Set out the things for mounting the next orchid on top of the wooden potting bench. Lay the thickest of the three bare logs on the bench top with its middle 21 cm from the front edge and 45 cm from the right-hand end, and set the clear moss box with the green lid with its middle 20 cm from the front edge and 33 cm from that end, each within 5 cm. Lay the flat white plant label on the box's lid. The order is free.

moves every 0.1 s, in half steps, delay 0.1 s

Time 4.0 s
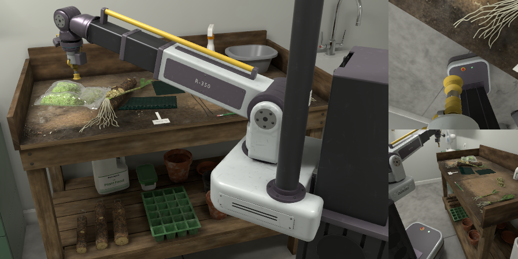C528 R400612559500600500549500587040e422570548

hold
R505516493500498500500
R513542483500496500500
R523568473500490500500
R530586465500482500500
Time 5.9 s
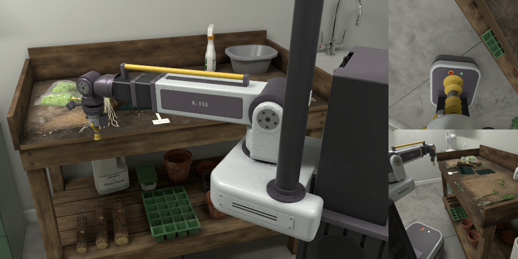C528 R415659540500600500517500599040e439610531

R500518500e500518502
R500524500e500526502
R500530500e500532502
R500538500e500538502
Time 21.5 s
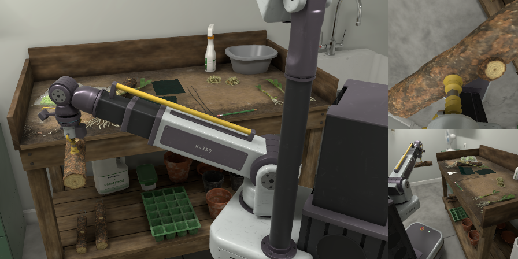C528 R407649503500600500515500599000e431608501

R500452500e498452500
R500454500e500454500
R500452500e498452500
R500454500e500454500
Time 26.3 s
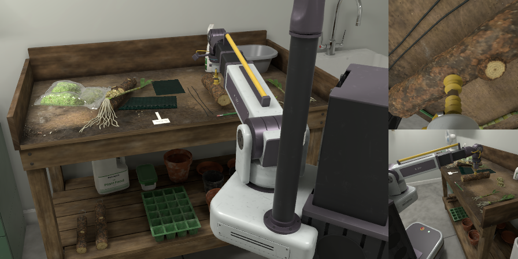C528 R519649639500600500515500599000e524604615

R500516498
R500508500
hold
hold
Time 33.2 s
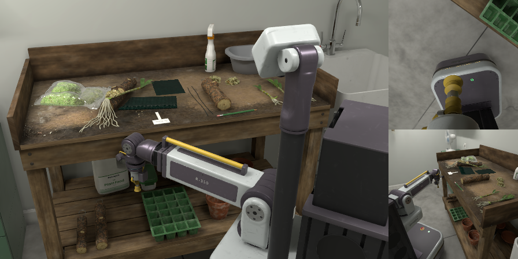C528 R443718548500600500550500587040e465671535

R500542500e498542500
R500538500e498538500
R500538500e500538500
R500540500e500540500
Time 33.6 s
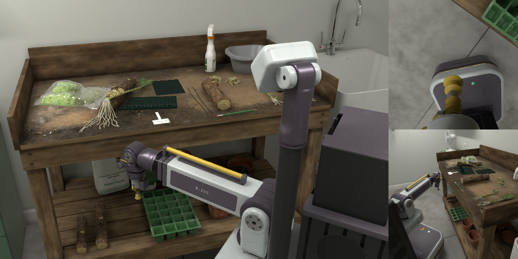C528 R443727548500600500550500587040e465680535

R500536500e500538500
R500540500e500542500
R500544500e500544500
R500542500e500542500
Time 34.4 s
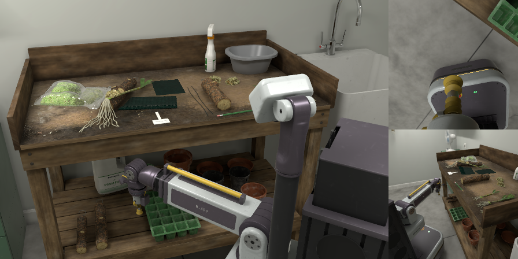C528 R443745548500600500550500587040e465697535

R500530500e498534500
R500524500e498526500
R502516500e500516500
Re500508500
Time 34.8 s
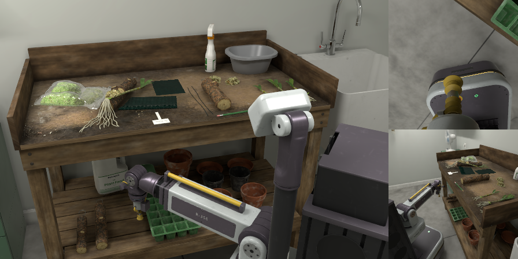C528 R443750548500600500550500587040e465704535

R500504500
hold
hold
R501504506
R499516527
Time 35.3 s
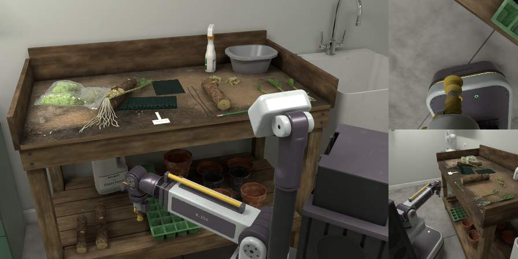C528 R444751548500600500550500587040e465705535

R498532551
R495544576
R494548593
R494546603
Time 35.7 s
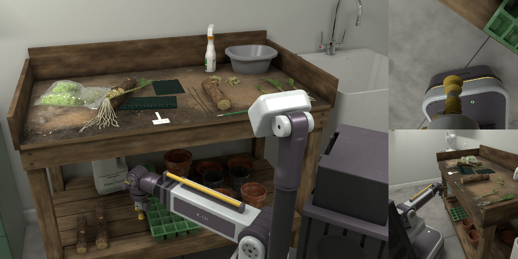C528 R443757558500600500550500587040e464710544

R494540603
R493536606
R493534606
R491530608
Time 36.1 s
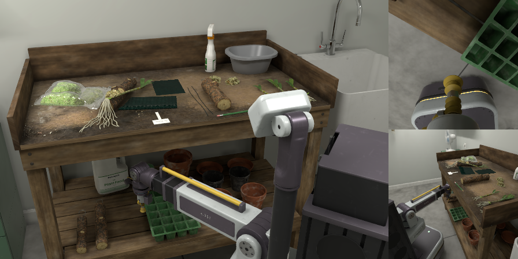C528 R442766581500600499549501587040e461717564

R492526610
R491522608
R490520610
R490518610
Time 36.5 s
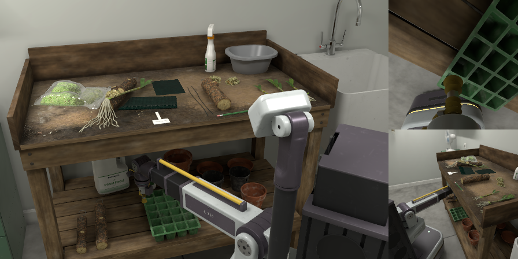C528 R440772604500600500550501587040e457722586

R490516610
R490516612
R490516612
R490514610
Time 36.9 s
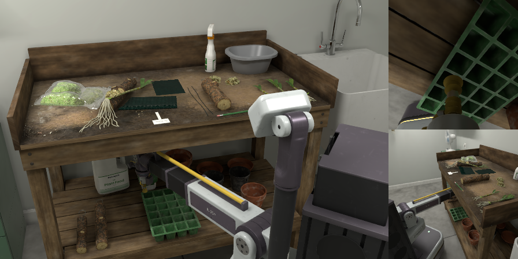C528 R438776628500600500549501587040e453726609

R490514610
R490514612
R490514612
R490514610
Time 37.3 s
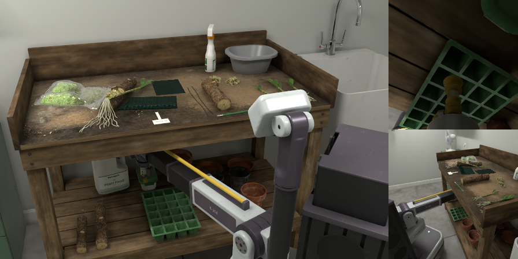C528 R435779653500600500549500587040e450729632

R490514610
R490514610
R489514608
R490514592
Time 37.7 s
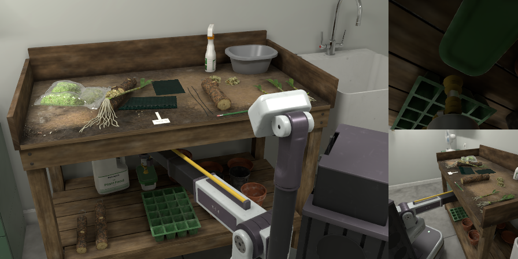C528 R433782677500600500550500587040e446732656

R494510573
R498504541
hold
R500500498
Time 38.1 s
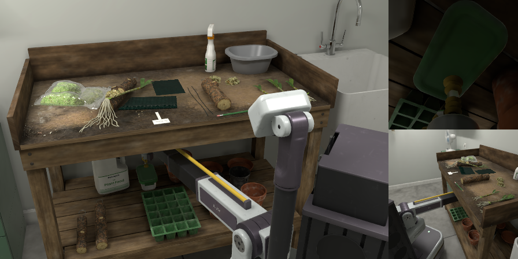C528 R432784693500600500550500587040e444734671

hold
hold
hold
R499520504500500500460
R497542507
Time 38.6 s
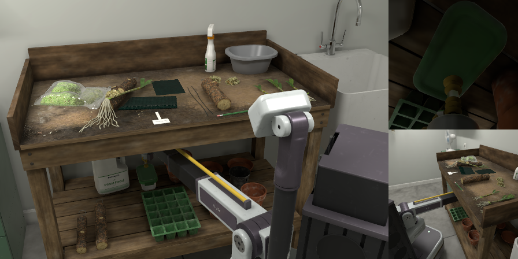C528 R432784692500600500550500587040e444734671

R497548507
R498540502
R500530500
R500522500
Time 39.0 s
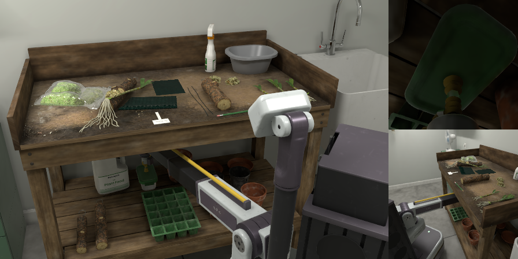C528 R431793694500600500550500587000e444742672

R500508500
hold
hold
R500490500
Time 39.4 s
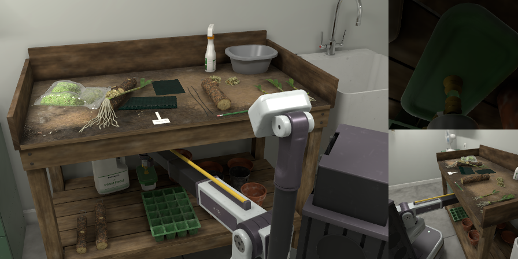C528 R431795693500600500550500587000e444744672

R500474500
R500462500
R500462500
R500476500
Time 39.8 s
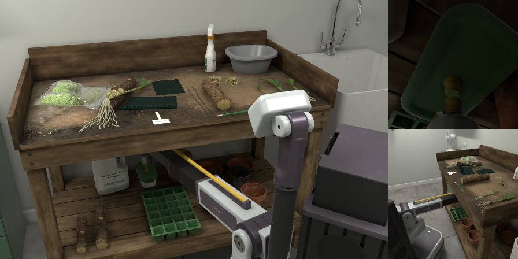C528 R431790693500600500550500587000e444740672

R500490500
hold
hold
R502484481
R506466458
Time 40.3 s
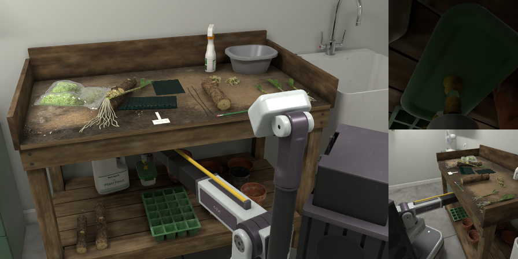C528 R431788693500600500550500587000e444737672

R509450433
R509446414
R511452402
R514466395
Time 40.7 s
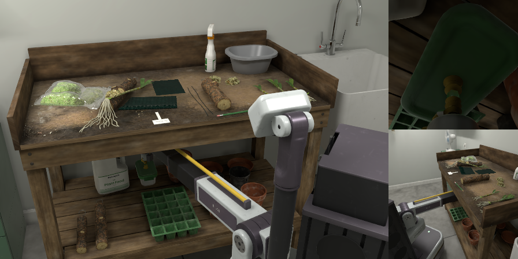C528 R433779680500600500549500587000e446729659

R513480391
R510486388
R510492390
R510496390
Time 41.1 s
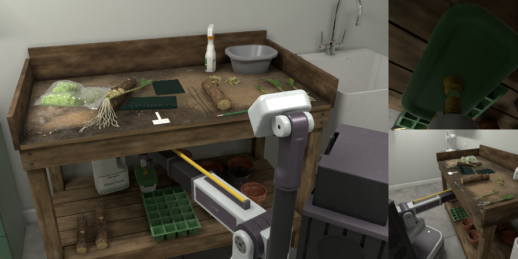C528 R435773657500600500550500587000e449724636

R510498388
R508500388
R510498390
R510496388
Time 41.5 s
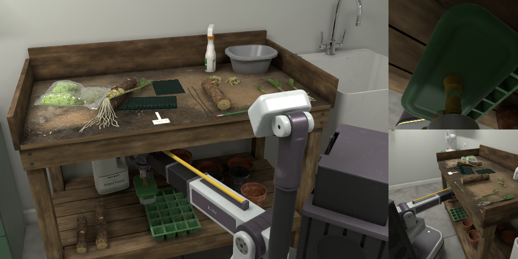C528 R438773632500600500550500587000e453723612

R510492390
R510488388
R511484392
R511482392
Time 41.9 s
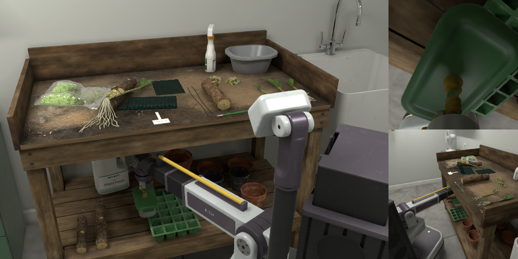C528 R440771608500600500550500587000e457722589

R511476392
R511470392
R511468394
R510466396
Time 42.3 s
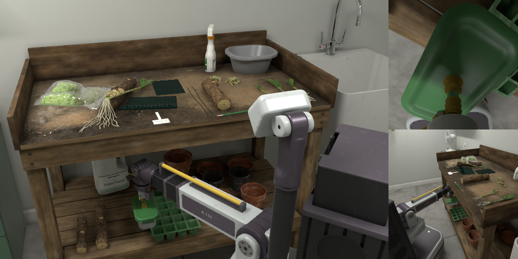C528 R442766584500600500550500587000e461717567

R508456398
R507448403
R503434412
R499424423
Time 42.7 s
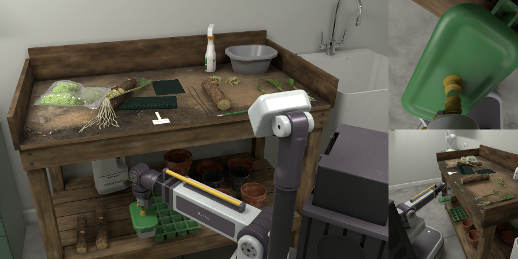C528 R444757562500600500550500587000e465710547

R496414427
R495414436
R496424448
R498442462
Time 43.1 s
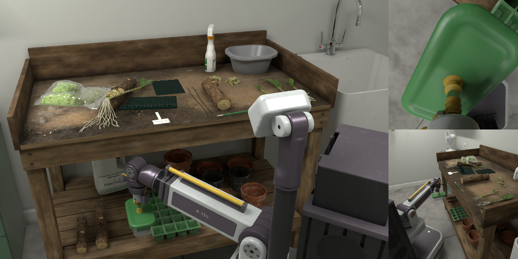C528 R444739546500600500550500587000e465696534

R500468478
hold
hold
hold
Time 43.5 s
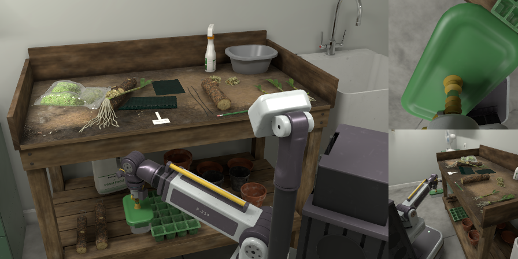C528 R443731540500600500550500587000e465689529

hold
R500496500
R500488500e498490500
R500480500e498482500
R500474502e498476502
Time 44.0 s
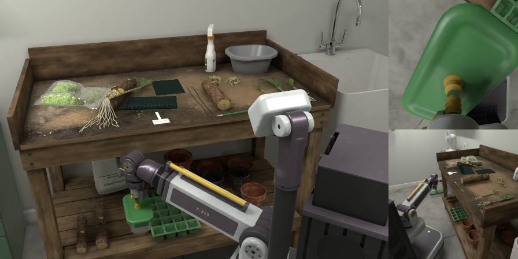C528 R443730540500600500550500587000e465688529

R500468500e498468500
R500460500e498460500
R500454500e498454500
R500450500e498452500
